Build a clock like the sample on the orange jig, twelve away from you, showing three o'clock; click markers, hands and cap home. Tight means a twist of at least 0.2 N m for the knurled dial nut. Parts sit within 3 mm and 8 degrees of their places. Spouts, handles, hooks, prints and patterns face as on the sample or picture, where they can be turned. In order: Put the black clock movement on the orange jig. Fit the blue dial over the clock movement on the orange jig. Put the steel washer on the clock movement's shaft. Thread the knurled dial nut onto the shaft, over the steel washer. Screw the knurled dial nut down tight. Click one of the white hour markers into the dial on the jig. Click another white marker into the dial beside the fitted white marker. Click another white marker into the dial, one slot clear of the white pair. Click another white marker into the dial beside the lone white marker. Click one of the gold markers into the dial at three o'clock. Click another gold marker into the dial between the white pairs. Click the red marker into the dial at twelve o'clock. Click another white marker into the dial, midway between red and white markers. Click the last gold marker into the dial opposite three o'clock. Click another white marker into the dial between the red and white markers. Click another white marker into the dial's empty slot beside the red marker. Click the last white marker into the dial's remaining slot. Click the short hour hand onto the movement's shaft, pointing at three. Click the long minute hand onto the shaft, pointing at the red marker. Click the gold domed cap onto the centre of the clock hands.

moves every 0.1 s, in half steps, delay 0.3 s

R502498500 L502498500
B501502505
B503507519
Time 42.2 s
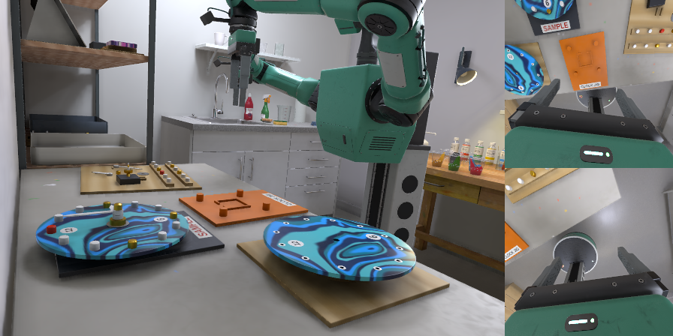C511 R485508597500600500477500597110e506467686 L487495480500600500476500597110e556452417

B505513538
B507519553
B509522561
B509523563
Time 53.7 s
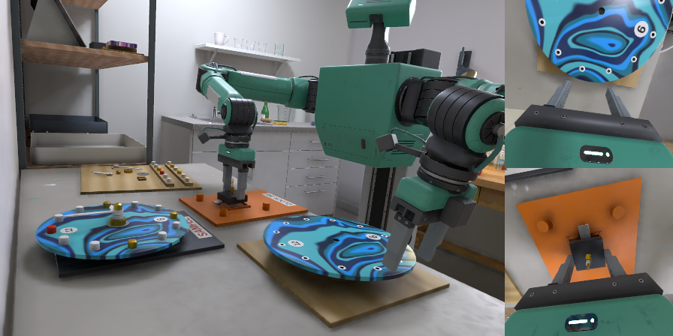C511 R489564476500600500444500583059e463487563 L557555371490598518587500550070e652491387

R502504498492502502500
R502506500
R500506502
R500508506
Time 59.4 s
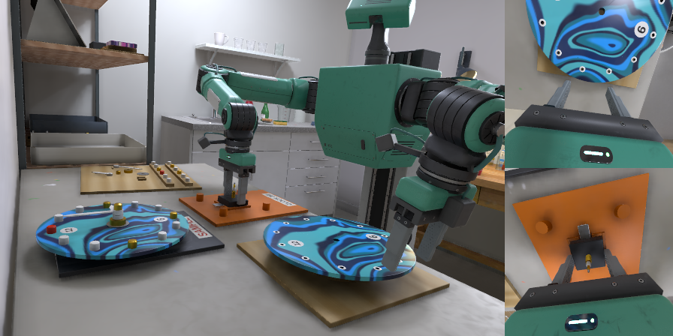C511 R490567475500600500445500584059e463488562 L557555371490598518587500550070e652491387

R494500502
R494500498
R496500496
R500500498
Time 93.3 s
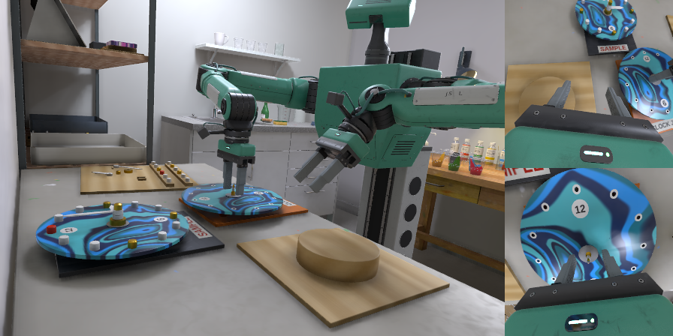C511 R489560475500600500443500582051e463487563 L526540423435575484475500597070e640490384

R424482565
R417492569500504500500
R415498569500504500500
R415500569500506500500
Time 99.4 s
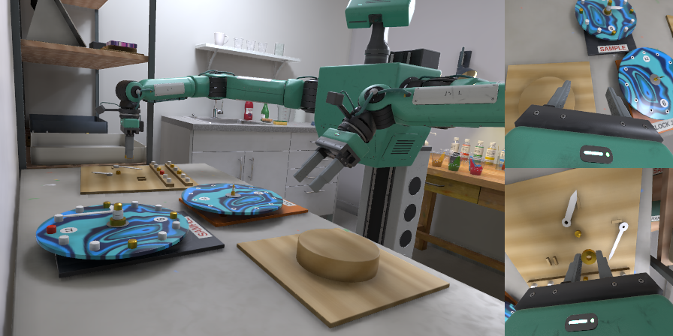C511 R397555548500600500457500590028e462488615 L526540424435575483475500597070e640490384

R591498430500466498500
R589500433500468498500
R589498431500468500500
R589498431500466500500e492496460
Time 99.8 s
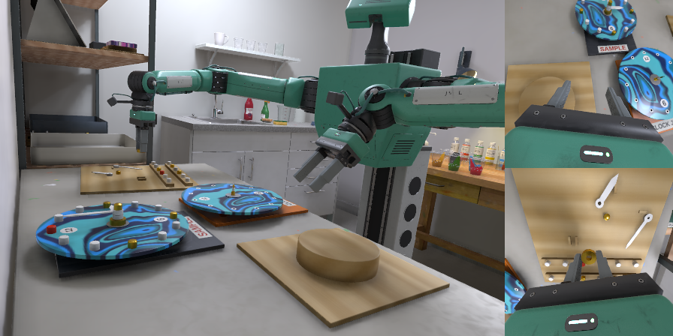C511 R412549535499600500439500580028e462484615 L526540423435575483475500597070e640490384

R589498431500466500500e492494454
R589498431500466498500e492496448
R591498430498466498500e494494448
R589498433498468500500
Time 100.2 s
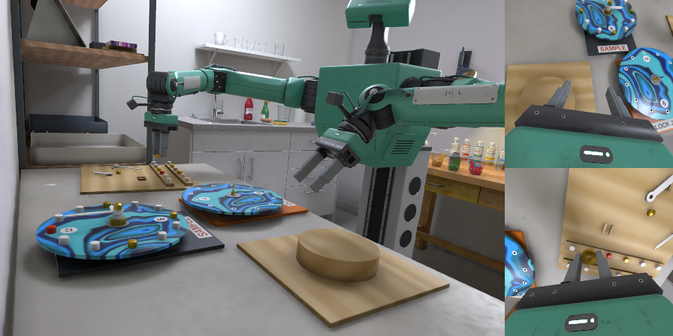C511 R431550521500600501422499563028e461484609 L526540424435575483475500597070e640490384

R589498433500468500500
R587496431500468500500
R589498431500466500500
R589498433500466500500
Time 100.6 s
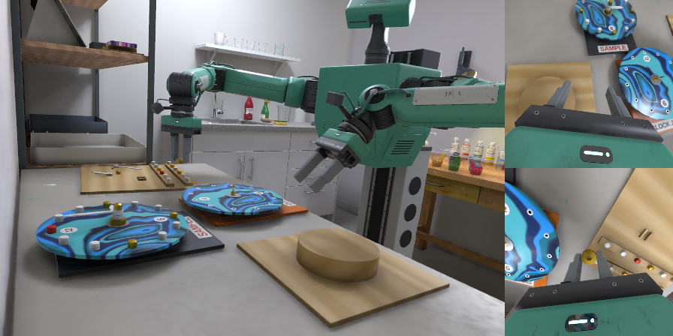C511 R450550506500600500409500542028e459482598 L526540423436575484475500597070e640490384

R588498435500468498500
R586500435500468498500e509500422
R580500439498470500500e513496421
R566502449498474500500
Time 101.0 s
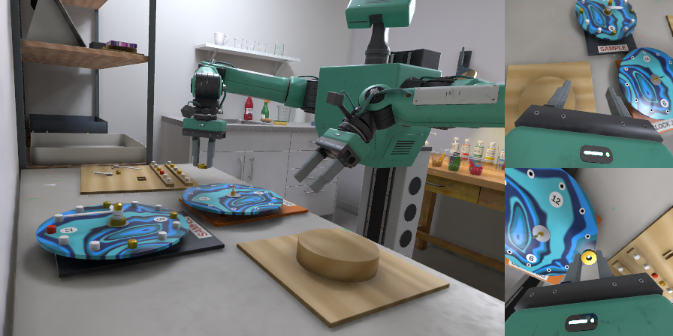C511 R466549493500600500402499522028e459482583 L526540423435575483475500597070e640490384

R553506462500480500500
R531510477500488500500
R516512491
R504508500
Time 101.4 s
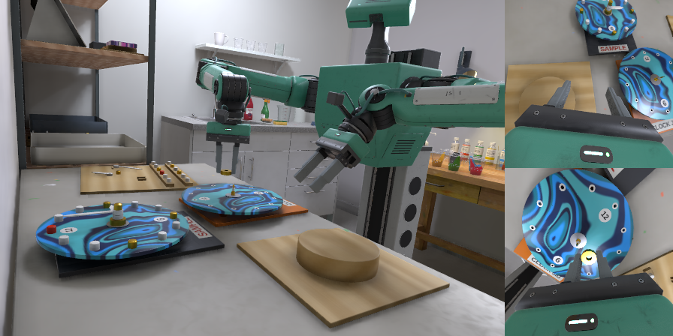C511 R485550478500600500400500498028e462482568 L526540423435575483475500597070e640489384

hold
hold
hold
hold
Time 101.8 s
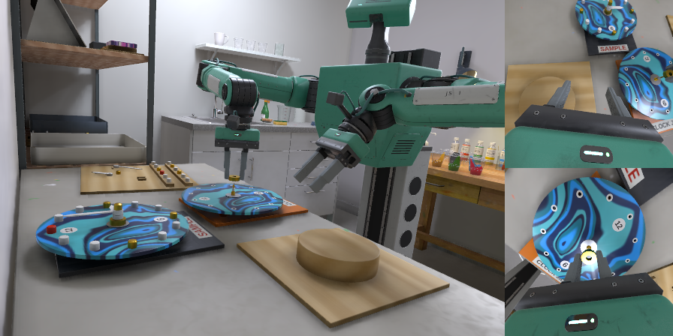C511 R489552475500600501400500492028e463483563 L526540423435575484475500597070e640489384

hold
R500498506
hold
hold
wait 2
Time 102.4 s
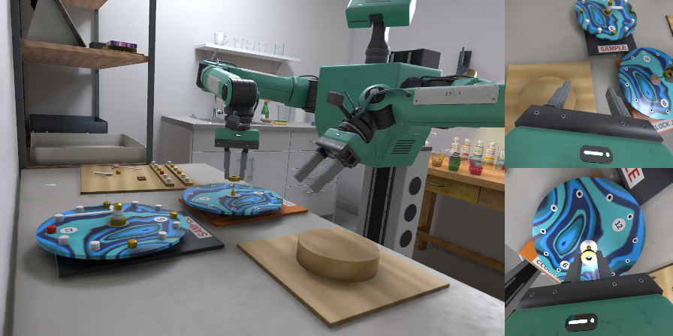C511 R489552475500600500400500492028e463483563 L526540423435575484475500597070e640489384

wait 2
R500502502
R500508502
R502516502
R502522502
R500522502
R500520502
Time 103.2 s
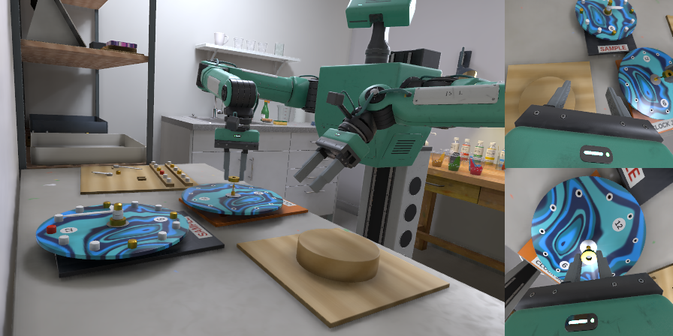C511 R489553475500600500400500492028e463484563 L526540423435575484475500597070e640489384

R500518502
R502518502
R502514502
R500510502
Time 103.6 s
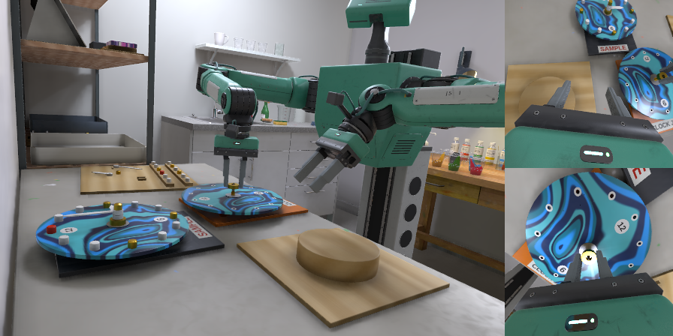C511 R489558475500600500400500492028e463487563 L526540423435575484475500597070e640489384

R500504504
hold
hold
R500500502
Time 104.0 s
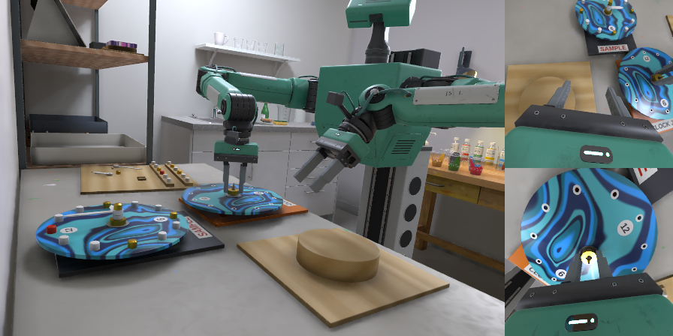C511 R489561475500600500400500492028e463488562 L526540423435575484475500597070e640489384

R500500502500506500500
R500500502500544500500
R500500502500588502500
R500500502500610502500e502494496
R500500504500614500500
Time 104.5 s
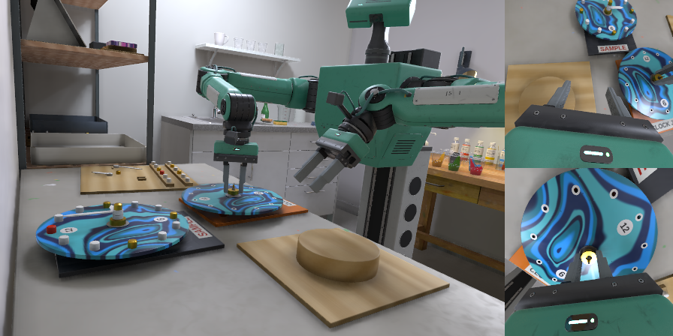C511 R489561475500600500400500497028e463489562 L526540423435575484475500597070e640489384

R500500504500614500500
R500500504500616502500
R500500502500616502500
R500500502500614500500
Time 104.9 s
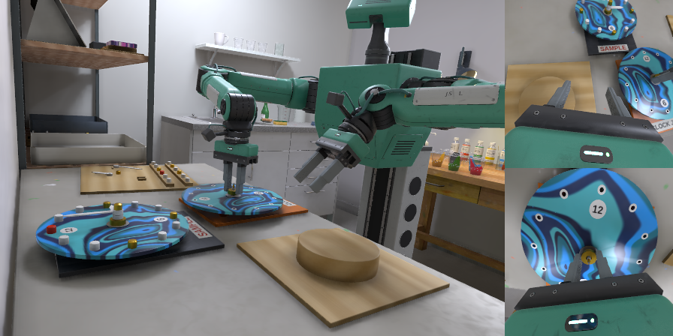C511 R489561475501600500426500567028e463488563 L526540423435575484475500597070e640490384

R500500502500614500500e502492496
R500500502502616500500
R500500502502614500500
R500500502500614500500
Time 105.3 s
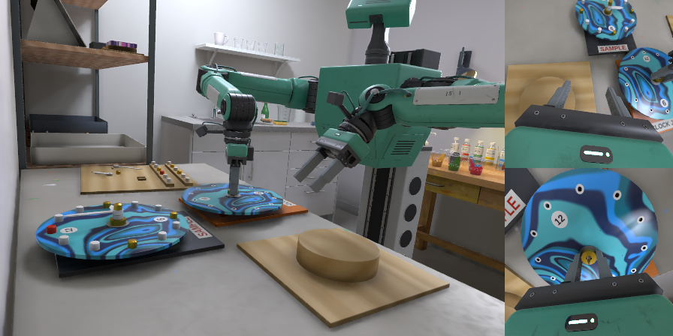C511 R489561475500600500500500600028e463488563 L526540423435575484475500597070e640490384

R500500504500614500500
R500500502500614500500
R500500502502614500500
R500500502500614500500e502496494
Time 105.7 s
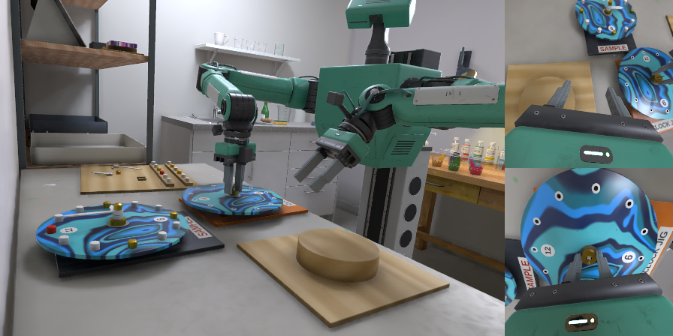C511 R489561475500600500573500568028e463486562 L526540423435575484475500597070e640490384

R500500502500614500500
R500500502500616498500
R500500502500616500500e502496496
R500500502500614500500
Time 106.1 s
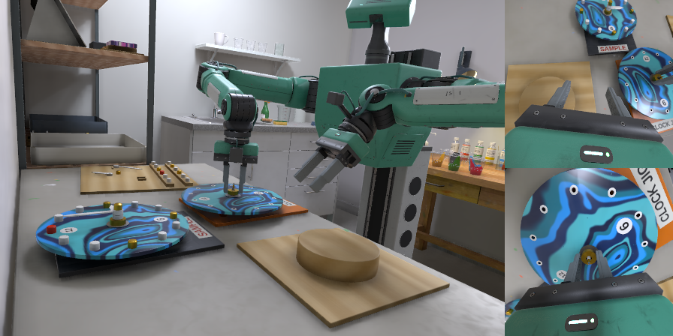C511 R489561475499600500600501493028e463485562 L526540423435575483475500597070e640490384

R500500502500612500500
R500500502500614500500
R500500502500614500500e502494496
R500500502500616500500
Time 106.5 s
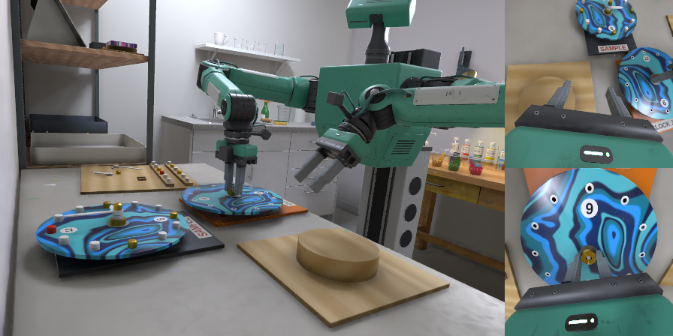C511 R489562475500600500563500422028e463484562 L526540423435575484475500597070e640490384

R500500502500616500500
R500500504500614500500
R500500504500614500500e502490498
R500500504500608500500
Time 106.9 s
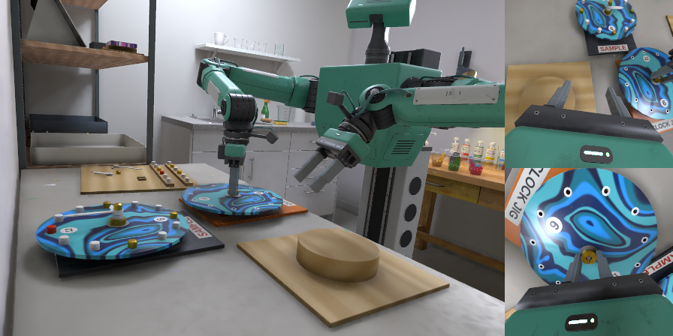C511 R489562475500600500485500401028e464483561 L526540423435575484475500597070e640490384

R500500502500570500500
hold
hold
hold
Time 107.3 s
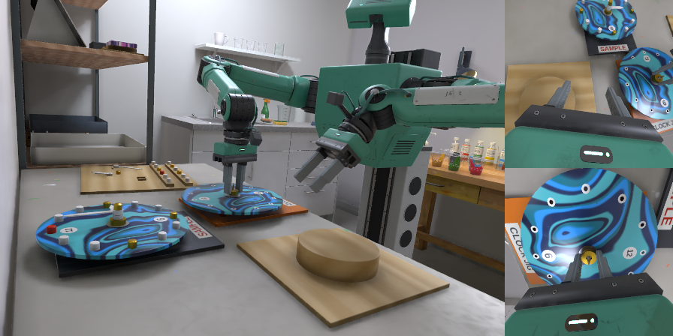C511 R489562475500600500420500439028e464481561 L526540423435575484475500597070e640490384

R500500502500500500510
hold
hold
hold
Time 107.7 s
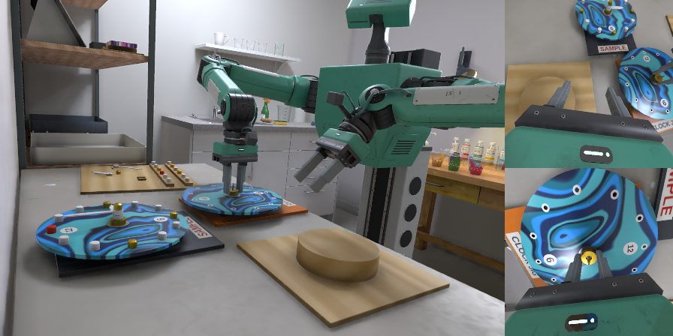C511 R489562475500600500417500444032e464480561 L526540423435575484475500597070e640490384

R502496502500474500500
R502498502500430500500
R500498502498398500500
R500498504498388500500
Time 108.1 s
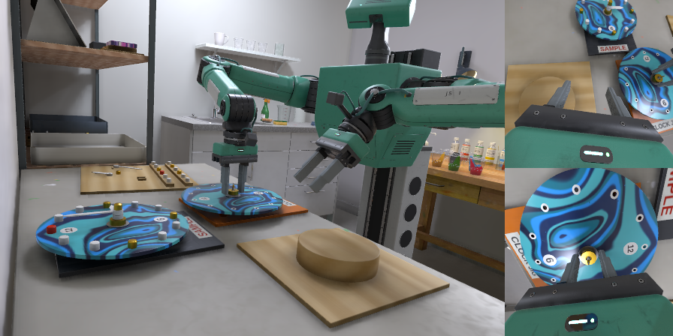C511 R489562475500600500417500444038e464481561 L526540423435575484475500597070e640490384

R500498504500386500500e500506498
R502500502500386500500
R502498502498386500500
R500498504498388500500
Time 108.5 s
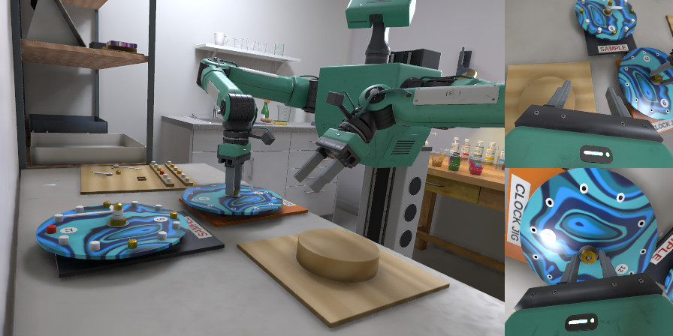C511 R489562475500600500476500403038e464482562 L526540423435575484475500597070e640490384

R500498502498386500500
R500500502500386500500e500506498
R500500502500388500500
R500498502500386500500
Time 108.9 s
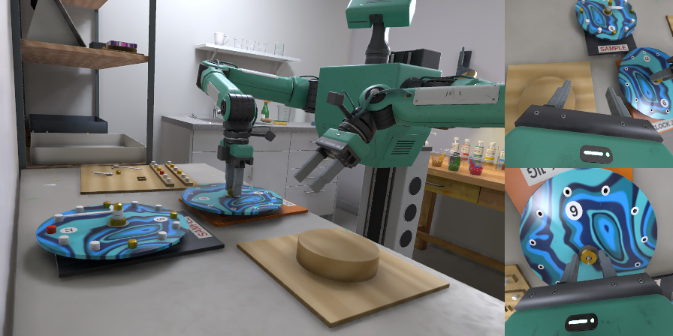C511 R489562475500600500555500416038e463484562 L526540423435575484475500597070e640490384

R502498502498386500500
R502498502498386500500e500502500
R500498504500386500500
R500498502500386500500
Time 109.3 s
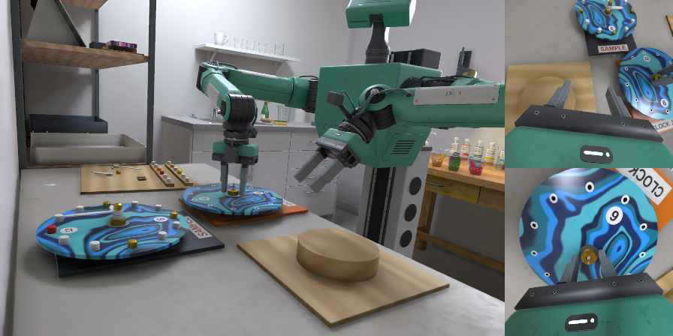C511 R489562475500600501599500483038e463485562 L526540423435575484475500597070e640490384

R502498502500386500500
R500498502498386500500
R500498504498386500500e500500500
R500498504500386500500
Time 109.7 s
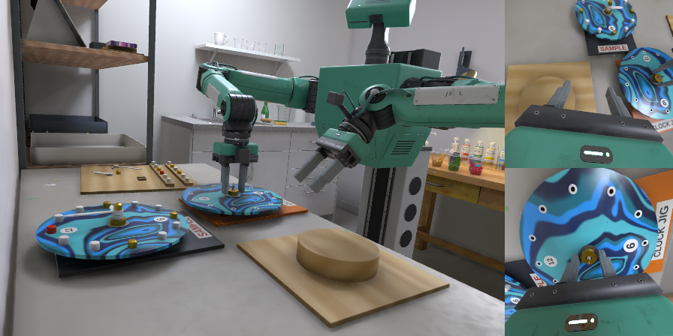C511 R489562475500600500580500561038e463486562 L526540423435575484475500597070e640490384

R502498502500386500500
R502498502500386500500
R500498502500386500500
R500498502500386500500
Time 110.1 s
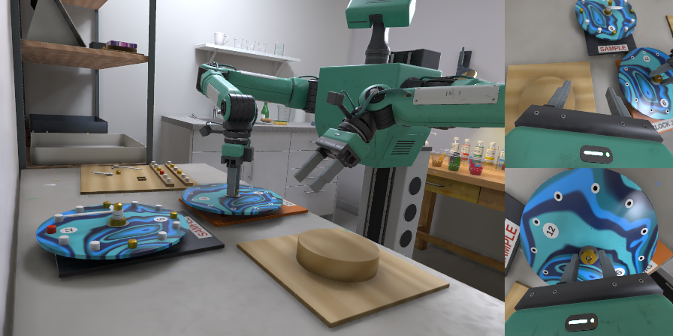C511 R489562475500600500520500598038e463486562 L526540423435575484475500597070e640490384

R502500502500386500500e500500500
R502500502500386500500
R500498502500386500500
R500498502500386500500
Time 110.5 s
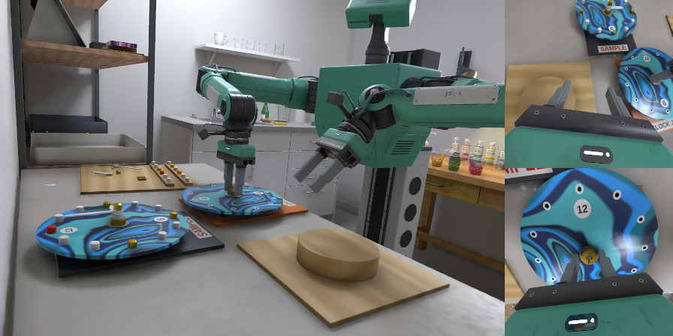C511 R489562475500600500433500575038e463488563 L526540423435575484475500597070e640490384

R500498504500410500500
R502498504500454500500
hold
R500498502
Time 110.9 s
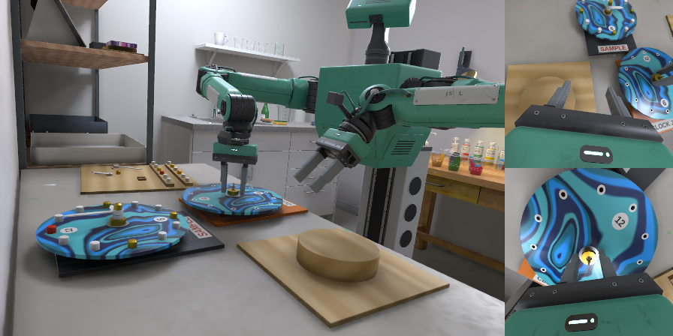C511 R489562475500600500400500503038e463488562 L526540423435575484475500597070e640490384

R500498502500500500483
hold
hold
hold
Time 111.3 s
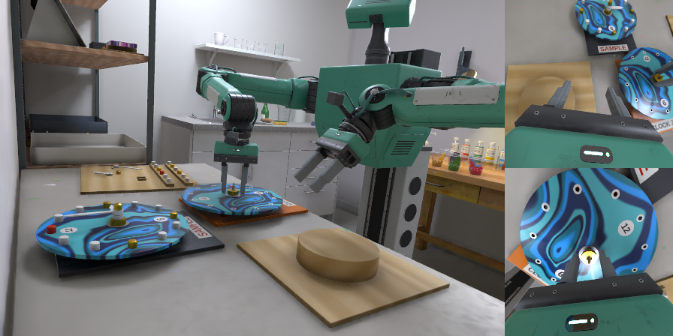C511 R489562475500600500400500492038e463489563 L526540423435575484475500597070e640490384

R500498502498526500500
R500498502498568500500
R500498502500600500490e502496494
R500498502500612500500
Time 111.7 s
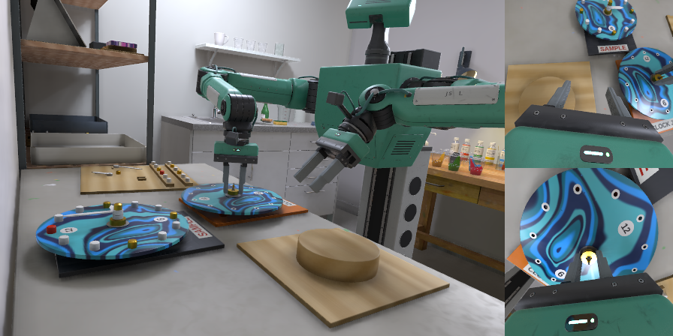C511 R489562475500600500400500493028e463489562 L526540423435575484475500597070e640490384

R500498502500614500500
R500498502500616500500
R500498502500616500500e502492496
R500498502500614500500
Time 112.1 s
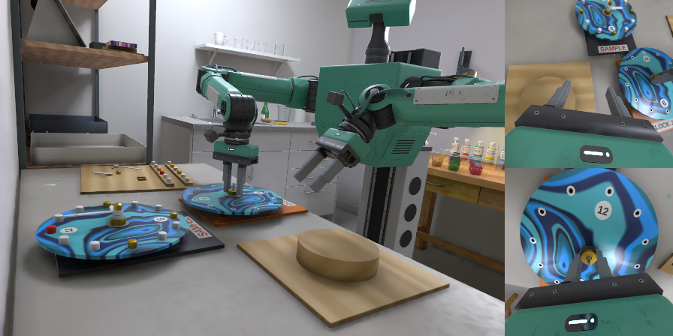C511 R489562475500600500420500560028e463488563 L526540423435575483475500597070e640489384

R502498502500614500500
R502498502500614500500
R500498502500612500500
R500498502500614500500
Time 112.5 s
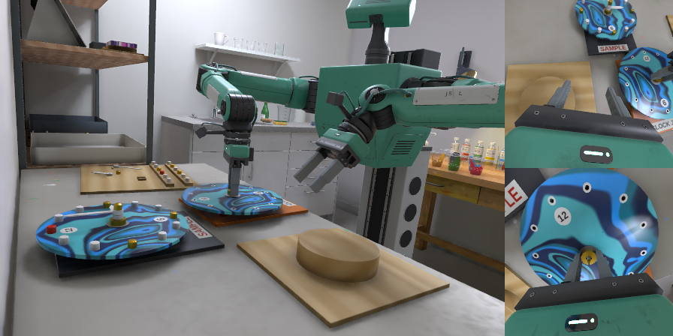C511 R489562475500600500490500599028e463487562 L526540423435575484475500597070e640490384

R500498502500614500500
R500498502500616500500
R500498502500616500500e502492496
R500498502500614500500
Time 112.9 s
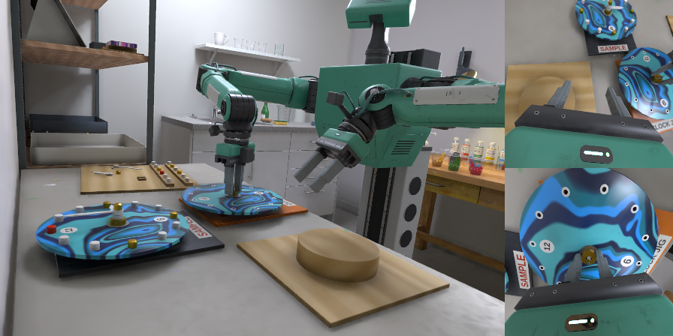C511 R489562475500600500565500576028e463487562 L526540423435575484475500597070e640490384

R500498502500614500500
R500498502500612500500
R500498502500614500500
R500498502500616500500
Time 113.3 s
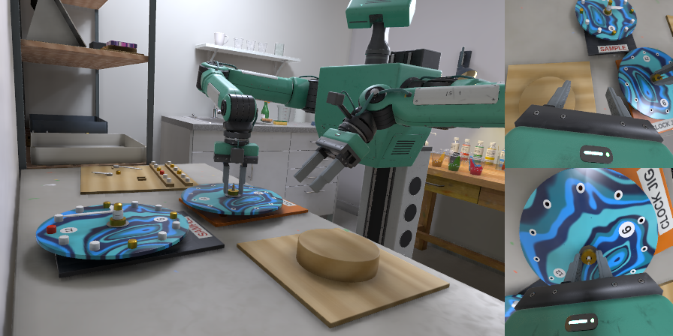C511 R489562475500600500600500503028e463485562 L526540423435575484475500597070e640490384

R500498502500616500500e502492496
R500498502500614500500
R500498502500614500500
R500498502500614500500
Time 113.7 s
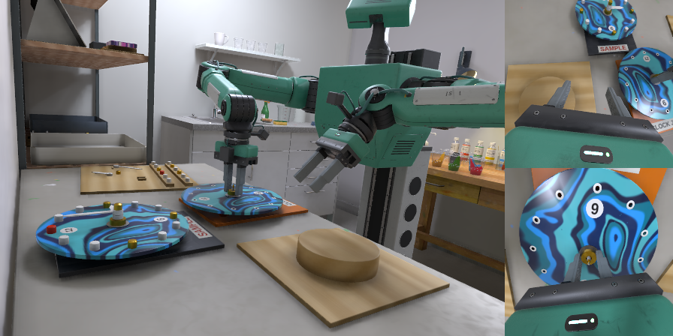C511 R489562475500600500570500429028e463485562 L526540423435575484475500597070e640490384

R500498502500614500500
R500498502500614500500
R500498502500612500500e502488498
R500498502500614500500
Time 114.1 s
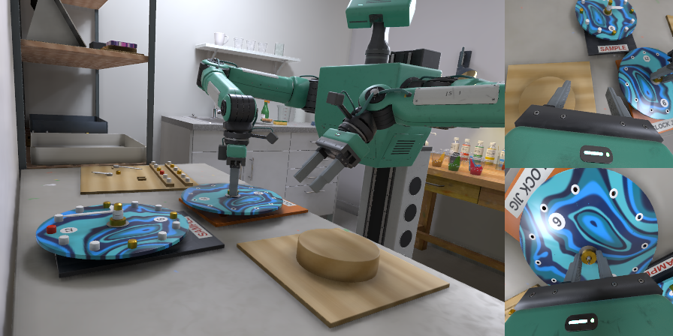C511 R489562475500600500495500400028e463483561 L526540423435575484475500597070e640490384

R500498502500590500500
R500498502500546500500
hold
hold
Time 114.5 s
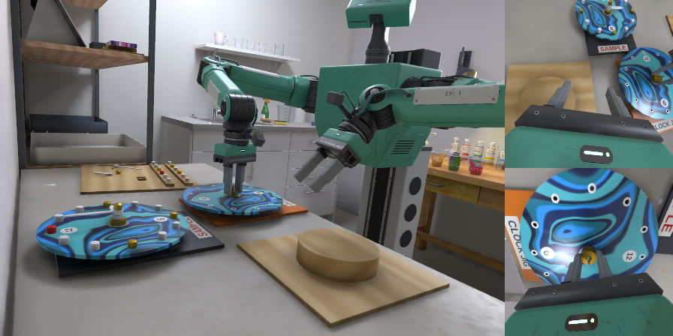C511 R489562475500600500425500434028e464481561 L526540423435575484475500597070e640490384

hold
R500498502500500500510
hold
hold
hold
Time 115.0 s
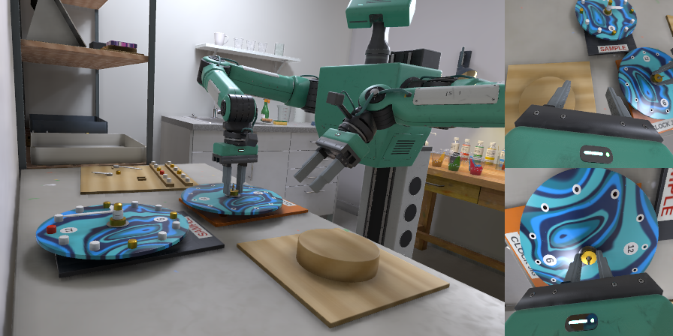C511 R489562475500600500418500443028e464481561 L526540423435575484475500597070e640490384

R502498504500476500500
R502498504498432500500
R502500502498398500500
R502500502500388500500
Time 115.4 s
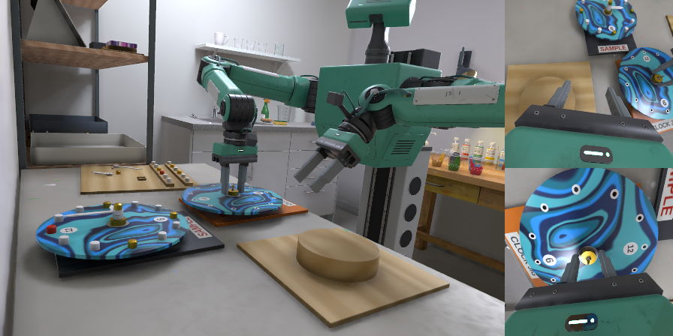C511 R489562475500600500418500443038e464481561 L526540423435575484475500597070e640490384

R500498502500388500500
R500498502500386500500e500502500
R500498504500386500500
R500498504500384500500
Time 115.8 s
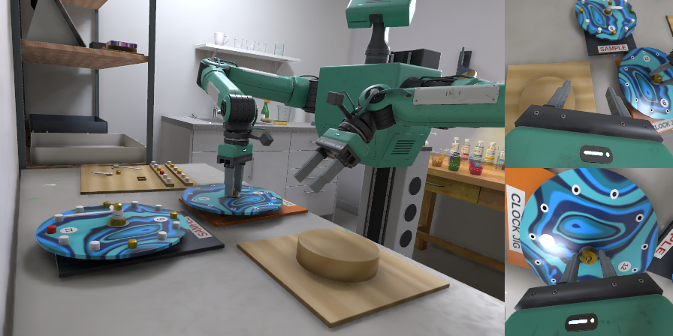C511 R489562475500600500457500410038e464483561 L526540423435575484475500597070e640490384

R500498502498386500500
R500498502498386500500
R502498502500386500500
R502498502500386500500e500506498
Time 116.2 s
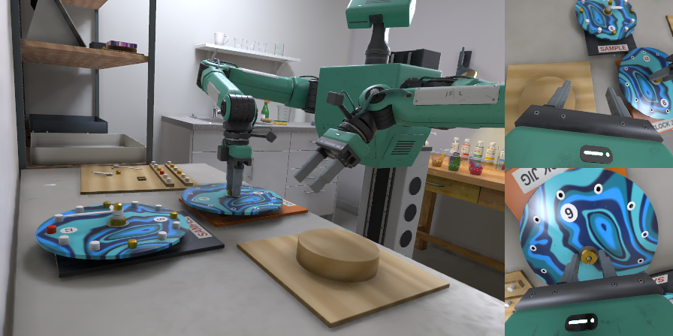C511 R489562475500600501546501411038e463484561 L526540423435575484475500597070e640490384

R502498502500386500500
R500498504500388500500
R500500504500386500500e500502500
R500498502498386498500
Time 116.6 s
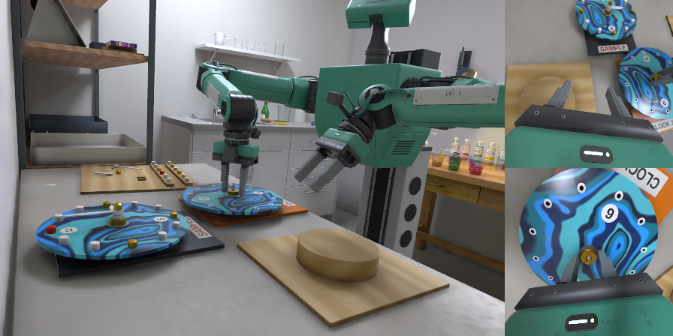C511 R489562475500600500596500474038e463485562 L526540423435575484475500597070e640490384

R502498502498386498500
R500498502500386500500
R500498502500386502500
R502498502500386500500e500500500
